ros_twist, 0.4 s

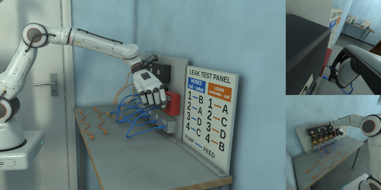R 760 -80 143, 31 8 -95, 23 -97 0, 0, tips 24 53 155, 26 78 157, 10 64 88, -15 62 79, -32 60 72. Base. Camera 545 -1131 436, 12 97 -21, 99 -12 2

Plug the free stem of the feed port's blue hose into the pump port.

twist: {linear: {x: 0.019, y: 0.004, z: 0.003}, angular: {x: 0.00, y: 0.00, z: 0.00}}
gripper: {position: 0.000}
thumb: {thumb_x: 0.005, thumb_y: 0.018, thumb_z: -0.014}
index: {index_x: 0.005, index_y: -0.019, index_z: -0.019}
middle: {middle_x: 0.000, middle_y: 0.000, middle_z: 0.000}
ring: {ring_x: 0.000, ring_y: 0.000, ring_z: 0.000}
little: {little_x: 0.000, little_y: 0.000, little_z: 0.000}
cmd_vel: {linear: {x: 0.000, y: 0.000}, angular: {z: 0.000}}
